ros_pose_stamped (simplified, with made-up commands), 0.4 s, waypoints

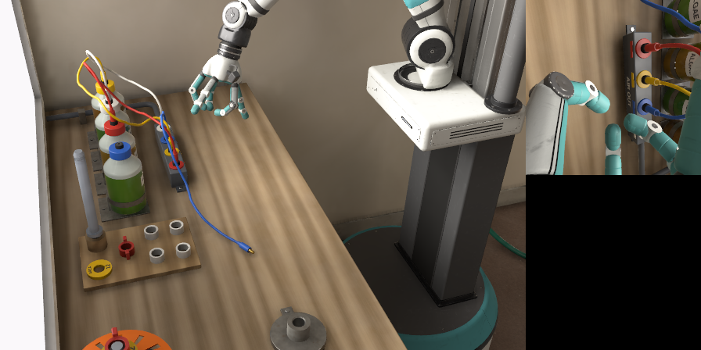R 608 -92 143, 40 23 -89, 55 -83 3, 24, tips 0 -20 133, 113 -37 129, 12 16 132, -12 16 132, -105 -34 136. Base. Camera 909 1335 998, -24 -77 -59, -95 30 0
pose: {position: {x: 0.6084, y: -0.0917, z: 0.1427}, orientation: {x: -0.929, y: -0.284, z: -0.229, w: 0.053}}
gripper: {position: 0.0239}
thumb: {thumb_x: 0.0000, thumb_y: -0.0202, thumb_z: 0.1326}
index: {index_x: 0.1126, index_y: -0.0366, index_z: 0.1291}
middle: {middle_x: 0.0115, middle_y: 0.0160, middle_z: 0.1323}
ring: {ring_x: -0.0120, ring_y: 0.0159, ring_z: 0.1324}
little: {little_x: -0.1053, little_y: -0.0342, little_z: 0.1358}
base: {forward: 0.0000, left: 0.0000, turn_left: 0.000}

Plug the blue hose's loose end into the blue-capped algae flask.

pose: {position: {x: 0.6101, y: 0.0046, z: 0.1423}, orientation: {x: -0.855, y: -0.484, z: -0.178, w: 0.057}}
gripper: {position: 0.0240}
thumb: {thumb_x: 0.0000, thumb_y: -0.0201, thumb_z: 0.1326}
index: {index_x: 0.1118, index_y: -0.0360, index_z: 0.1298}
middle: {middle_x: 0.0115, middle_y: 0.0158, middle_z: 0.1323}
ring: {ring_x: -0.0120, ring_y: 0.0158, ring_z: 0.1324}
little: {little_x: -0.1096, little_y: -0.0356, little_z: 0.1318}
base: {forward: 0.0000, left: -0.0001, turn_left: 0.000}
